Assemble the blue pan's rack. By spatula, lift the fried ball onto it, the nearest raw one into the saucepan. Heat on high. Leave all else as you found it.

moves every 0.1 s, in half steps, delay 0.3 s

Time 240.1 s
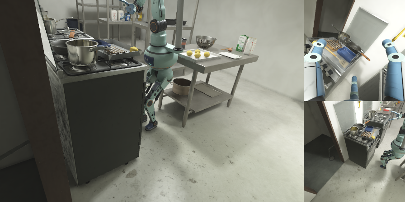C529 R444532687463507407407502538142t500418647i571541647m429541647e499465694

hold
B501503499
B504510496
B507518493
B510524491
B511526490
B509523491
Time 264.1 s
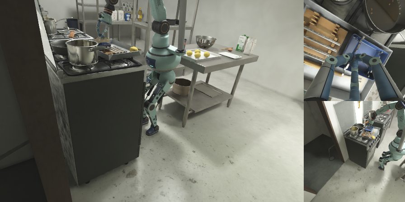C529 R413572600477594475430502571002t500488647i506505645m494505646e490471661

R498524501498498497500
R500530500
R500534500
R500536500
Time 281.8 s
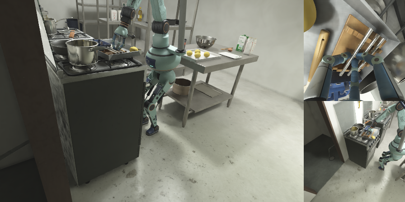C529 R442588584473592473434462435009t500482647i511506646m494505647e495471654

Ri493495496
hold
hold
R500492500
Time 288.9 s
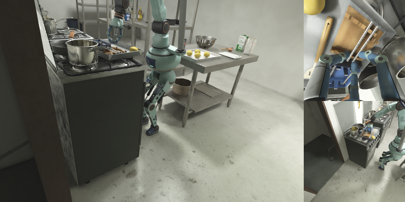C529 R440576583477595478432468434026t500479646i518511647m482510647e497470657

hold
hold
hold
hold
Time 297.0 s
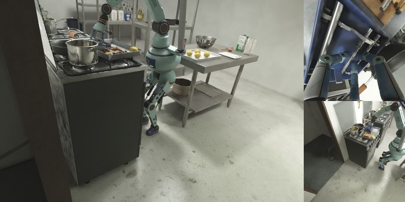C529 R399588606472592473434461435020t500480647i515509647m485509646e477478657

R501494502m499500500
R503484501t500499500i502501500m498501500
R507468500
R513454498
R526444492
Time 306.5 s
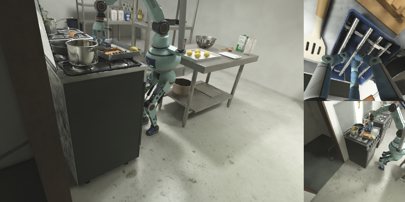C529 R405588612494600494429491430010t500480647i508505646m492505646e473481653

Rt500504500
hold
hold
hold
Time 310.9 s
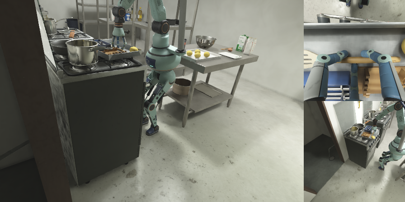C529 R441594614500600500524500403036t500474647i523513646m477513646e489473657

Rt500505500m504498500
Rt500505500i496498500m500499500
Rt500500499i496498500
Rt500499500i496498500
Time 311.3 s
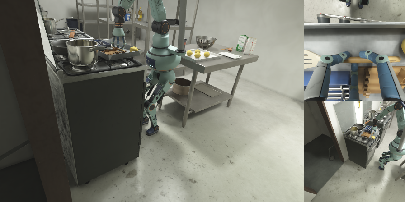C529 R441594614500600500524500403025t500481647i518510646m481511647e489473657

Ri495498500
Ri495497500m501500500
Ri494497500
Ri494497499
Ri493497499
Ri493497499
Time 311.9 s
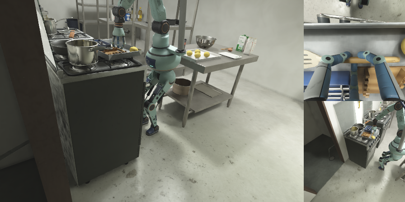C529 R442594614500600500524500403024t500481647i515508648m480511647e489472657

Ri493497499
Ri492496498m502500499
Ri492496498
Rt500506498i491496495m509496497
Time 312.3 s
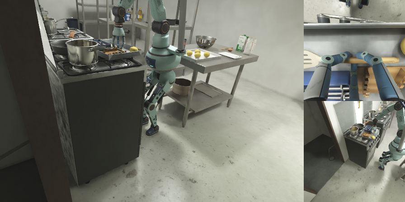C529 R442593614500600500524500403022t500481647i512506648m479511648e489472657

Rt500511495i486493491m516492493
Rt500513493i482491487m520490490
Rt500509495
Rt500507497i484495491m519491491
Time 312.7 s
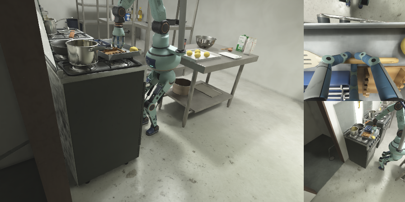C529 R441594614500600500524500403014t500486645i509502647m479510647e489473657

R500502500500498500500
hold
hold
hold
hold
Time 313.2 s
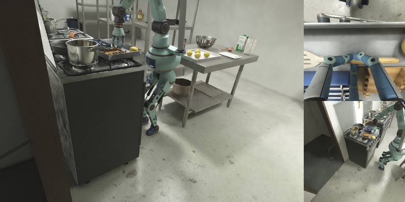C529 R441594614500600500525500403010t500489644i506499645m480509647e489473657

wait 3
R500498500
R500490500
R502476496496502498500
R504464492491506494500
R510456486488508489500
R518454476485510484500
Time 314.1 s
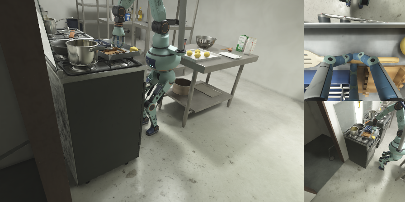C529 R442591613501600499524499403010t500489644i507499645m480509647e490472658

R532464462486512486500
R545476449489510491500
R560486434494508494500
R567494427495508496500
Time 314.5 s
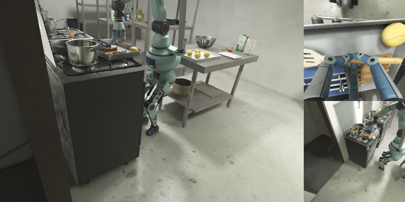C529 R446582608509599489516487402010t500489644i507498645m481509646e493470661

R570496425496508498500
R567498427498508497500
R563502432498506497500
R554508440496504498500
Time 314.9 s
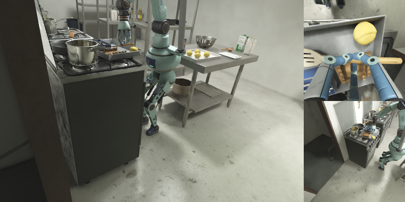C529 R459580593511598485510484402010t500489644i507498645m481509646e496469659

R542516455
R527520472
R513516484
R504510495
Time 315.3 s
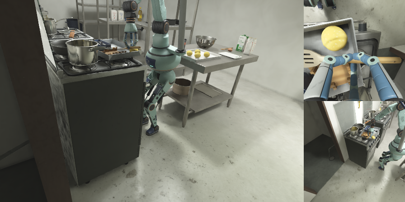C529 R471582580511598483506482402010t500489644i507498645m481509646e497471654

hold
hold
Ri486496491
Rt500500499i493500495m512495494
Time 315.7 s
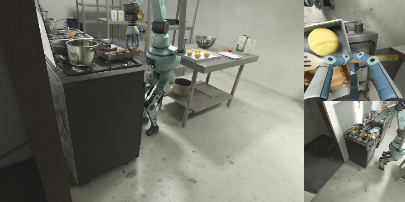C529 R473584578511598483506482402010t500489644i506498645m481509646e497472652

Rt500489502i509509500m501501498
Rt500482503i519515502m493506500
Rt500482503i521516503m492506501
Ri515513501m492505501
Rt500496500i506505500m497502500
Ri501501500m499501500
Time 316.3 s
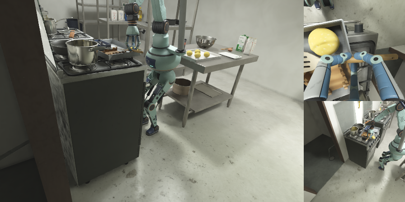C529 R473584578511598483506482402030t500475646i518508646m478512646e497472652

Rt500501500
hold
Ri499500500
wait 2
R501498497503498501500
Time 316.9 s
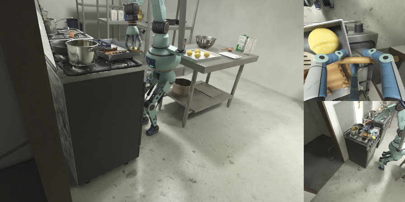C529 R473584578511598483506482402045t500470647i527515647m473515646e497472652

R501494494506496501500
R502492492513490506500
R503494491524484511500
R504498488532480515500
R506500487538478518500
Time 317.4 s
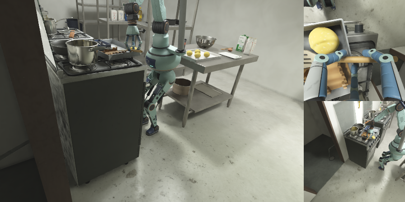C529 R473583577510599488510487401045t500470647i526516646m473515646e496473650

R505502489540478521500
R505504489540478521500
R506504491540476521500
R506506491542476520500
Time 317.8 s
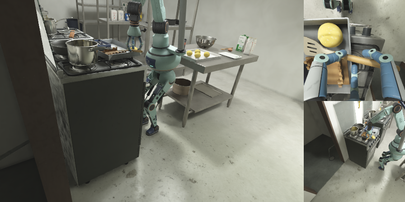C529 R473583576497599515526516405045t500470647i526516646m473516647e497478638

R506506491542478520500
R504506492540478521500
R506506494540478521500
R506508494539478520500
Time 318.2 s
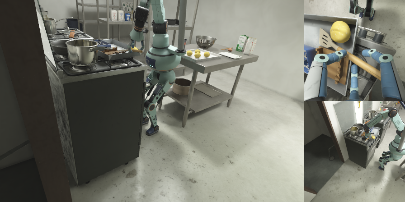C529 R473583574478588543536548420045t500470647i526516646m473516647e500488623

R504510495532482515500
R502510496522488512500
R500506500512494507500
R501506502t500505500i496497500m504497500
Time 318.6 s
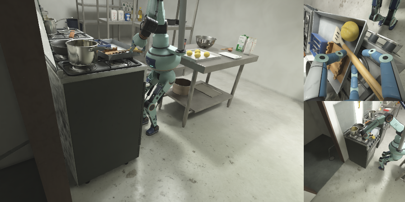C529 R474584573460569560539572443045t500470647i526516646m473516647e504498612

hold
Rt500505500i496497500m504498500
Rt500505500i496498500m504498500
Rt500505500i496498500m504498500
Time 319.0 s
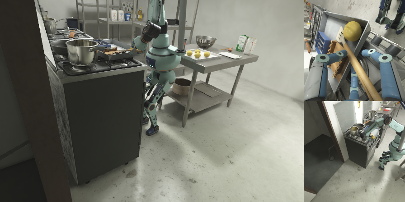C529 R474585573456565562538576447038t500474647i524514647m476514647e505501609

Rt500505500i496498500m504498500
Rt500505500i496498500m504498500
Rt500505500i496498500m504498500
Rt500500499i496498500m504497500
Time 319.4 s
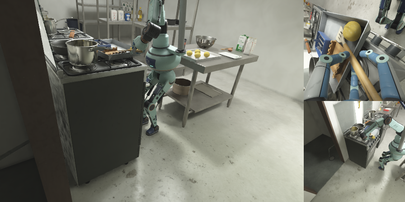C529 R474585573456565562538576447028t500480647i519511647m480511647e505501609

Rt500499500i496497500m504497500
Rt500499500i496497500m504497500
Ri496497500m501500500
Ri495498500
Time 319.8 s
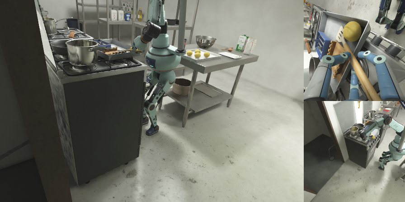C529 R474585573456565562538576447020t500481647i515509647m484509647e505501609

Ri495498500
Ri495497500
Ri495497500
Rt500502499i498499499m503498499
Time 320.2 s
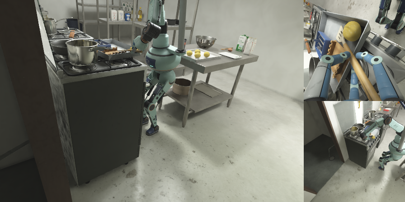C529 R474585573456565562538576447016t500480647i510506647m485509647e505501609

Rt500508497i491495494m510494495
Rt500513494i486492489m516491491
Rt500516493i482489487m520489488
hold
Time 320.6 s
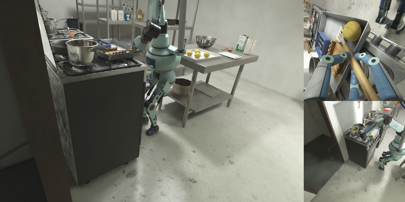C529 R474585573456565562538576447013t500481647i507504647m486508647e505501609

Rt500514493m519488488
Ri483489487m520488487
R499500498500498500500t500514493i482489487
Rt500515492i482489486m521487486
R500500500500500500500
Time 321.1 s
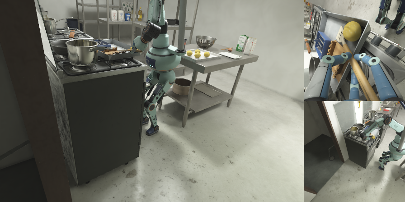C529 R474585573456565562538576447010t500484646i506504646m487508646e505501609

R500498500t500516492i481488485m522486485
R499488498e500488500
R499472498t500516491m523486484e500468500
R498456497t500517491i480488484e499450498
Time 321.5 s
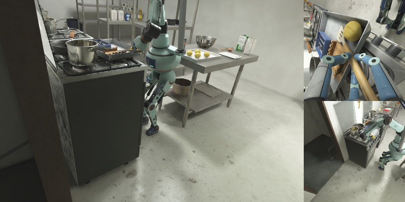C529 R474585573455564562538577448009t500484646i505504645m487508646e505501609

R496446498498500501500i479488484m523485484e501442497
R497444499t500518490i478487482m524484482e501442497
R500452500m525484482e501446494
R503466501e501452490
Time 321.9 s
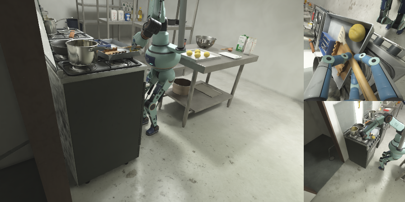C529 R473576573455565562538576447009t500484645i505504645m488508646e505492609

R504484502502500499500e501460487
R504500502
hold
hold
